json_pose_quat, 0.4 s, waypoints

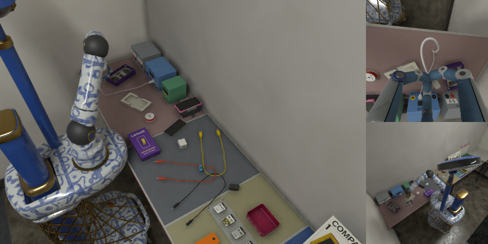R 292 454 170, 8 11 -99, 42 90 14, 0, tips 0 0 132, 11 8 132, -9 6 131. Base. Camera 18 -869 1180, 35 59 -73, 86 -51 0
{"arm": {"position": [0.292, 0.454, 0.170], "rotation": [0.028, 0.218, 0.973, 0.063], "gripper": 0.000, "thumb": [0.000, 0.000, 0.132], "index": [0.011, 0.008, 0.132], "middle": [-0.009, 0.006, 0.131]}, "base": [0.000, 0.000, 0.000]}

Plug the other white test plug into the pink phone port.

{"arm": {"position": [0.325, 0.387, 0.244], "rotation": [0.038, 0.285, 0.953, 0.099], "gripper": 0.010, "thumb": [0.000, 0.015, 0.118], "index": [-0.010, -0.006, 0.112], "middle": [0.010, -0.006, 0.114]}}
